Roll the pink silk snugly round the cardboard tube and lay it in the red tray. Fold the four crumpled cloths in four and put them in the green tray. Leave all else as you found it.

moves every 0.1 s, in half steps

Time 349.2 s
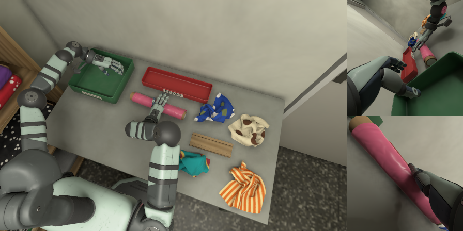C566 R480741369517588544535453581025t547588562i523621581m503629586r486622582e495660305 L425711403534594494407534515070t512502604i518419606m503419605r489419602e368668341

R511504521t500499502
R511504521t500499502
R511502521t500499502
R513502520
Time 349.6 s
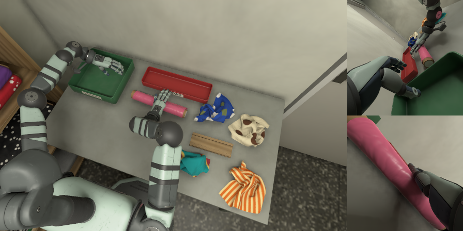C566 R482740374517588544535453581025t547587563i523621581m503629586r486622582e496660304 L425711403534594494407534515070t512502604i518419606m503419605r489419602e368668341

R513504520
R511504521
R511502521
R513504522t501499500
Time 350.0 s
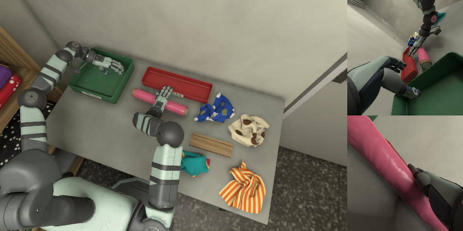C566 R484740379517588544535453581026t547587564i523621581m503629586r486622582e497660304 L425711403534594494407534515070t512502604i518419606m503419605r489419602e368668341

R513504522
R511504521t501500500
R511504521
R509504521t501500499
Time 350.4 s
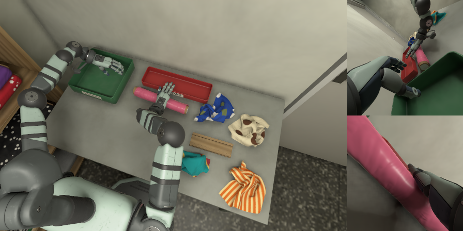C566 R487740384517588543535453581026t547586564i523621581m503629586r486622582e498661305 L425711403534594494407534515070t512502604i518419606m503419605r489419602e368668341

R509502521
R510502519t500501499
R508502517
R507500512
